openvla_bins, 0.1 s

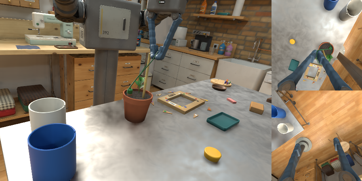R -496 -212 350, -13 92 37, -95 -1 -31, 124. L 65 -104 505, -13 95 30, -78 -28 55, 0. Camera 1195, 12 -92 -37

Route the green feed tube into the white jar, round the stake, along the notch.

128 128 128 128 128 128 255 134 134 136 132 125 127 1
